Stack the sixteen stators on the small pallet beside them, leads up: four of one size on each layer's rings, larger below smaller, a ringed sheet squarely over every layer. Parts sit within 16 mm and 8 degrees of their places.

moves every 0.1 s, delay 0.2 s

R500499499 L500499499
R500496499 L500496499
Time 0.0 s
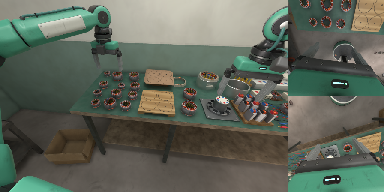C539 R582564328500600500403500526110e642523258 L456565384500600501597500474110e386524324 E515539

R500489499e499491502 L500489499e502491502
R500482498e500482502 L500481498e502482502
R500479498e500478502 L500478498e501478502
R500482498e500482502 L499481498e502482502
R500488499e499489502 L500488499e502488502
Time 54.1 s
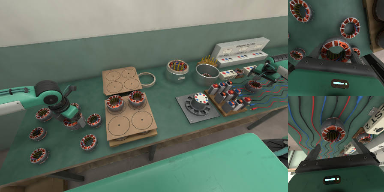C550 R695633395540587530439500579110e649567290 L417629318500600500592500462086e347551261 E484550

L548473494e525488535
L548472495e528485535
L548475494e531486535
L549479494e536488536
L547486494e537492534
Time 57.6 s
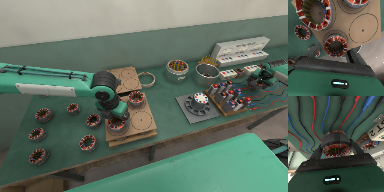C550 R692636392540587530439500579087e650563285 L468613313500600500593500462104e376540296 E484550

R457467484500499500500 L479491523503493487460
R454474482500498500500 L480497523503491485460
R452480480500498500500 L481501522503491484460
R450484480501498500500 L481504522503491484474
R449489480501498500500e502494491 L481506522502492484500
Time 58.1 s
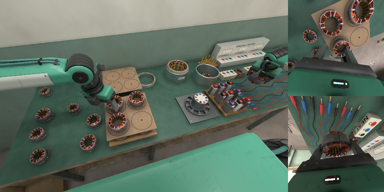C550 R671619384539587531438501578087e654550275 L459606325521598506595481473044e361547282 E484550

R448492480500498500500e501497494 L481507522501492483500
R448493481500497501500e500498498 L482509522501492483500
R449494480500497500500 L482511521500492484500e488521481
R448493480500498500500 L482512519500492483500e490522481
R448494480500498500500 L483513519500492483500
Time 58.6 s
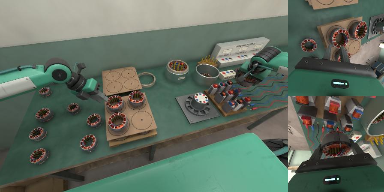C550 R644615374538587533434500575087e655546271 L449610338549586513587453487028e351559269 E484550

R448494480500497500500 L483514519499493483500
R448495480500497500500 L484515518499493483500
R448495480 L484515518499493483500
R447494480501498500500 L484516517498494483500
R448494480501497500500 L486517517498495482500
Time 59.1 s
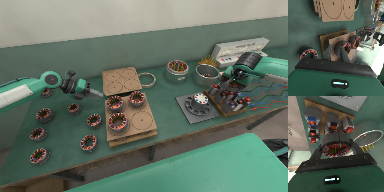C550 R620615365537587534431501573087e654549274 L441618348570569519571429498028e349572262 E484550

R448494480500497500500 L488518518498495482500
R447494480500497500500 L490521520497496484500
R447495481 L494522520497497486500e516529511
R448495481500498500500 L503520517498497491500e515521513
R449495480500497500500e474538541 L510515512
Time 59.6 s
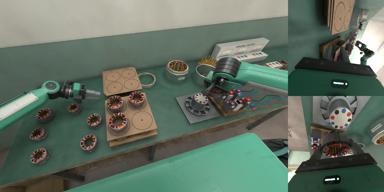C550 R592614355535586536428500570087e651562286 L434628359586545523544411508028e353589260 E484550

R451494481e471530542 L508507505500500499500
R454494482501498500500e468518543
R456495483500497500500e470498543 L499499498
R458495484e469483544
R460494484500498500500e466476543
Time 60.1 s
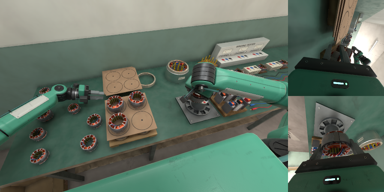C550 R566612346534586537426500567087e637578307 L437635365590538524536407510028e358595265 E484550

R457494483e458474545
R452494481500498500500e448474547
R450494480500497499500e441476545
R449494479e435474541
R448494479501498500500e431470534 Le502502502
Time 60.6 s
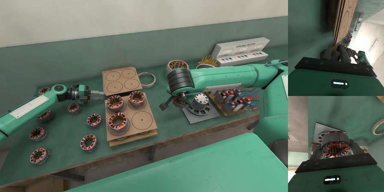C550 R540611336532587538423500564087e610564335 L437635365589538524536407510028e358595265 E484550

R448494479e429463528
R449495479500498500500e428459520
R451497479e429459511
R455504481e433464504
R462512484e442473499
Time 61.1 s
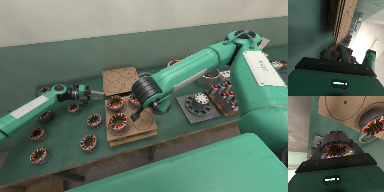C550 R513611326531586540421500561087e572545348 L437635364590538524536407510028e359596264 E484550

R476517490e459482497
R489517494e476488497
R497510497e488494498
Re496498499
hold
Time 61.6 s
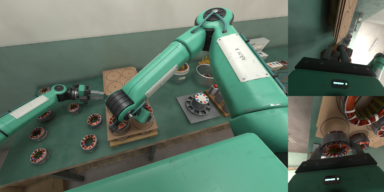C550 R499618321531586540421500561087e553536348 L437635364590538524536407510028e359595264 E484550

hold
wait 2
R502497499
R503498499 L502498500
hold
R501497499
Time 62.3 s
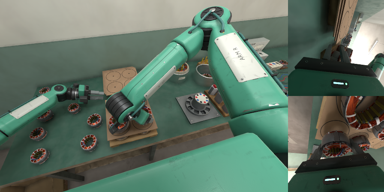C550 R499620321531587539421500561087e552536348 L437635364590538524536407510028e359595264 E484550

hold
hold
R499503498501500500500
R497509497 L503499499
R498510497 L510502502501500500500
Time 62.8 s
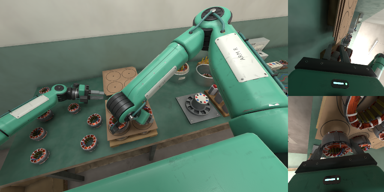C550 R499620321531587540421500561087e552536348 L437635365590538524536407510028e359595265 E484550

R500506499 L517504506
R501502499 L520505506
R501502499500500501517 L519506504
L515504502e507502509
L510501501501500499500
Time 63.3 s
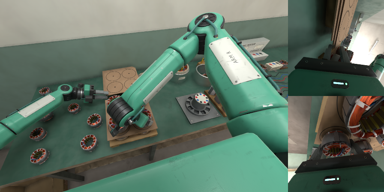C550 R498626321531586540421500561090e550540348 L444637367590537524536407510028e362597268 E484550

L507494501502500494500
R501497499 L505487501504500488500
R501483499 L503484500504499484500
R501468499 L502484500504499484472e514529491
R504465501 L502489499503500491500e512521495
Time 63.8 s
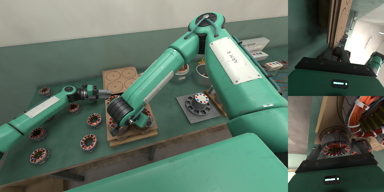C550 R498624321530587540421500561104e550540348 L448634368593525525524403506028e365602269 E484550

R509469505 Le506508500
R519480514500502501500
R530491523501504502486 L500500500500500500500
R538499529501508505500e560500494
R540503531501511507500e566504491 L501498500500500499500
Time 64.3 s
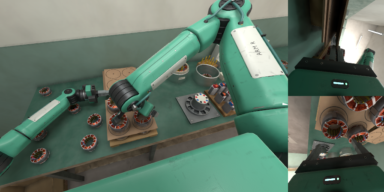C550 R506610327530587539423498563103e566530346 L449631368596513526512401503003e369610266 E484550

R539504530501513508500e563508487 L502491499502500494500e508511498
R536504527501515509500 L502482498503500489500e514521494
R533503525501516509500 L502471495502500491500e510518492
R532503524501517508500 L502462491501500496500
R531503524501517508500 L504460482
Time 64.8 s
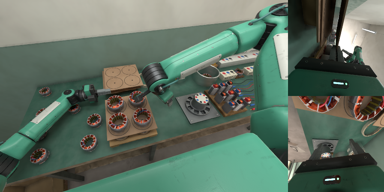C550 R524612342526590534440487579090e594532340 L449626368597502526502400501003e371614264 E484550

R530503524501516508500 L507463471
R530503524501516508500 L510470461
R530503524501517508500 L512479454
R530503524500517508500 L512487452e483495469
R531503524500517507500 L512493451e484495469
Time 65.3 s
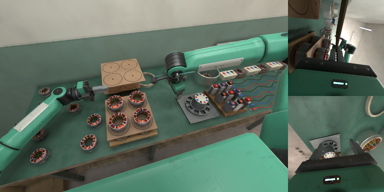C550 R543614357521594527474479594090e621541326 L453607351596501527501400500003e362612251 E484550

R531503524500517507500e520506482 L513497450e487496468
R530502524500517507500 L513499450e489497468
R531502525500517506500 L513499450e490496467
R531503524499517506500 L513500450e491495468
R530502524499517506500 L512500451e491493469
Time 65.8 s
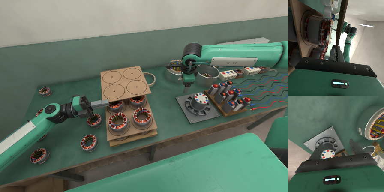C550 R559616370516597521505478597090e631544318 L459606327596500527500400500003e355610237 E484550

R530503524499517506500 L512501451e493493470
R531503524499518505500 L511502455e495494472
R530503524498518505500 L510504461e497496476
R530502524498517505500 L507510473e500501482
R531502524499517505500 L504514485e503505489
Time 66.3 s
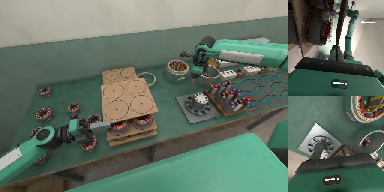C550 R576618383511599513540484590090e636547313 L466607302596500526500400500003e350606220 E484550

R531503525498518504500 L501510494e502504495
R531503524498518504500
R531502525498518504500
R532502526497517503500
R535503528497516503500
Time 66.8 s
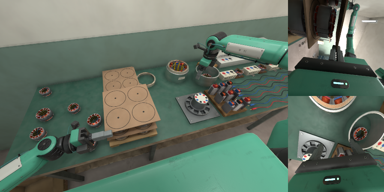C550 R594621397505600506569492572090e635549313 L467611296597500526500400500003e350606214 E484550

R538503530498515502500
R537504530499511501500
R533506528499507501500
R524511519500504500500
R514515510
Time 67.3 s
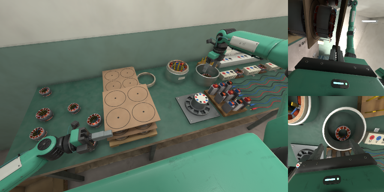C550 R613623413501600500586500552090e628551321 L467611296597500526500400500003e350606214 E484550

R505510503e492502507
R501502500
hold
hold
hold
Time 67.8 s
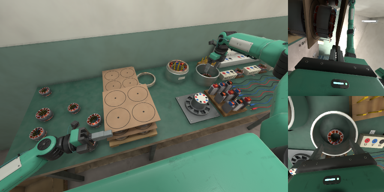C550 R619628417501600500587499550090e623553326 L467611296597500526500400500003e350606214 E484550

hold
R498498499 L499500499
hold
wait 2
L496505498501500499500
L493510497
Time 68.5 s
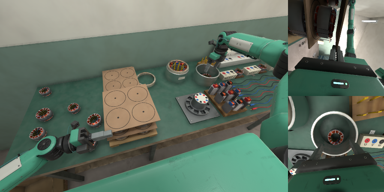C550 R619628417501600500587499550090e623553326 L467611296597500526500400500003e350606213 E484550

L495508497
L498505498501500500513
hold
L500500500
hold
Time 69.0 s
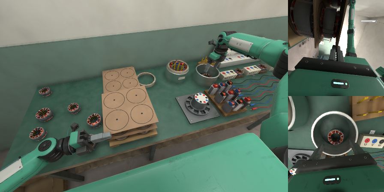C550 R619628417501600500587499550090e623553326 L465615296597499526500400499003e351608211 E484550

L497500498
L485499494
L472499491
R499498498 L470501491500500502500e494484478
L476502494500500505500e494484485
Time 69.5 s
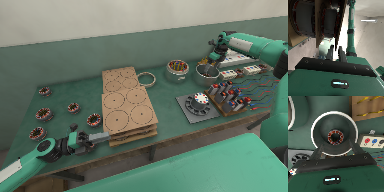C550 R619628417501600500587499550090e623553326 L462615295597499526500400499016e351606208 E484550

L485502497500500507500e493483496
L492502499501500509500
L496503499501500510500
L496503499501500510500
L494504500501501513500
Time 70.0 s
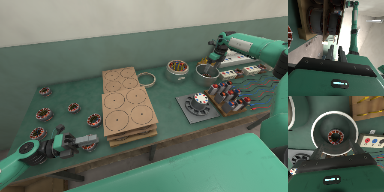C550 R619629417501600500587499550090e623553326 L451617293596511526512401498016e346595203 E484550

L493506501500502517500
L492507501500502519500
L492507501501502519540
L493506501501503519540
L492506502500503519540
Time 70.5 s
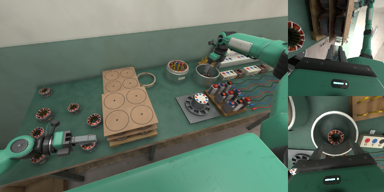C550 R619629417501600500587499550090e623553326 L448620294589538524540408496016e342586208 E484550

L491506502500503519540
L491506501500504519536
L491506502500504519500
L491506502499504519500
L491505501499505518500
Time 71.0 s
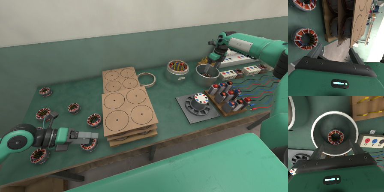C550 R619628417501600500587499550090e623553326 L444623295574565520567426493098e341585215 E484550

L491505501499505518500
L490505501499505518500
L490505501498506518500
L490504501498506518500
L491504501497506518500
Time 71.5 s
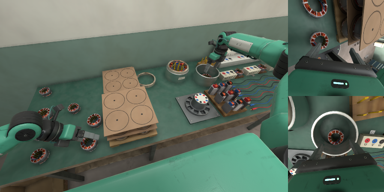C550 R619628417501600500587499550090e623553326 L439627296546588513589456487098e344589231 E484550

L491504501497506518500
L491504501497505518500
L492504500497504514500
L494504500497504511500
L494504500498504509500
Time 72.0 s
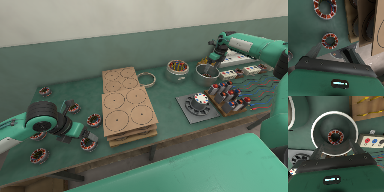C550 R619629417501600500587499550090e623553326 L434629297518598505596484479098e348592245 E484550

L495505500498503508500
L496512499499502506500
L498518499500501503500e502504502
L499513498
L499504499
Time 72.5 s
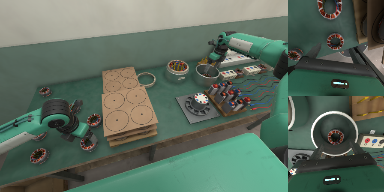C550 R619629417501600500587499550090e623553326 L431634298500600501596500474098e351594252 E484550

hold
hold
L499511499
L499522500499499500500
L499527499
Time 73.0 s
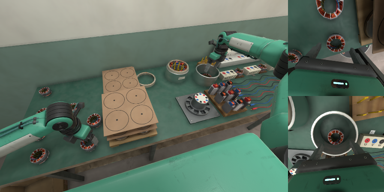C550 R619628417501600500587499550090e623553326 L431638298500600501596500474098e351594251 E484550

L500527499
L500519499
L500510499
L499504499
hold
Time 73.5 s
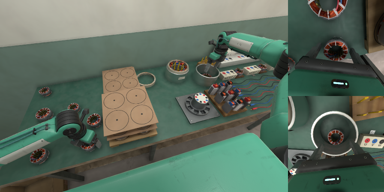C550 R619628417501600500587499550090e623553326 L431649298500600500597500474098e352599249 E484550

hold
L500499499500500500460
L500499499500500500460
L499500499500500500460
L499500499500500500490
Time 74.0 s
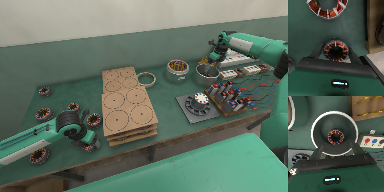C550 R619628417501600500587499550090e623553326 L431650298500600499597500474075e352599249 E484550

L499497499500500500490
L499486499500500500490
L500470500
L502457501
L505447503
L507445506e500473527
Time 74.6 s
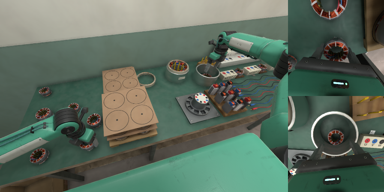C550 R619628417501600500587499550090e623553326 L431644298500600499597500474074e352597250 E484550

L510448509e500458533
L514450512e504455537
L519453516e511456540
L525458521e515456541
L530465525e523462542
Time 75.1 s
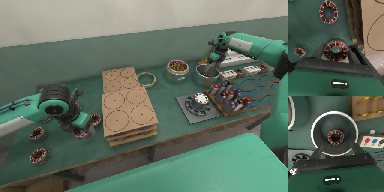C550 R619628417501600500587499550090e623553326 L436618302500600499597500474074e353581265 E484550

L534475528501500500500e529477541
L537483531e534479540
L538490532e534477536
L538495533e535485533
L538498533e539497531
